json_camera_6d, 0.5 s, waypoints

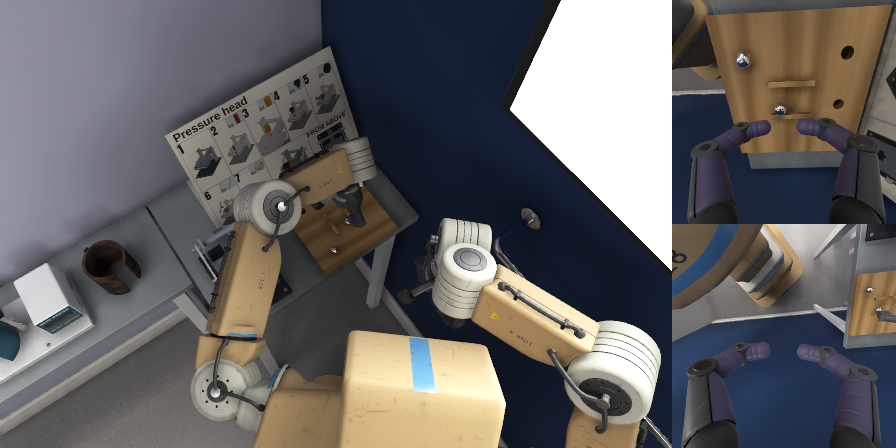R 171 133 982, -1 45 89, -45 -80 40, 28, tips 0 -23 130, 0 22 131. L 23 -27 1318, 0 42 91, -57 -74 34, 27, tips 0 22 130, 0 -22 131. Base. Camera 2080, 0 -41 -91
{"right": {"position": [0.171, 0.133, 0.982], "rotation": [-0.895, 0.396, -0.207, -0.447, -0.802, 0.396], "gripper": 0.028, "thumb": [0.000, -0.023, 0.130], "index": [0.000, 0.022, 0.131]}, "left": {"position": [0.023, -0.027, 1.318], "rotation": [-0.820, 0.522, -0.236, -0.572, -0.744, 0.344], "gripper": 0.027, "thumb": [0.000, 0.022, 0.130], "index": [0.000, -0.022, 0.131]}, "base": [0.000, 0.000, 0.000]}

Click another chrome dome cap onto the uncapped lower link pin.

{"right": {"position": [0.171, 0.133, 0.981], "rotation": [-0.895, 0.396, -0.207, -0.447, -0.802, 0.396], "gripper": 0.028, "thumb": [0.000, -0.023, 0.130], "index": [0.000, 0.022, 0.131]}, "left": {"position": [0.031, -0.004, 1.361], "rotation": [-0.819, 0.525, -0.230, -0.573, -0.746, 0.340], "gripper": 0.026, "thumb": [0.000, 0.021, 0.130], "index": [0.000, -0.021, 0.131]}, "base": [0.000, 0.000, 0.000]}
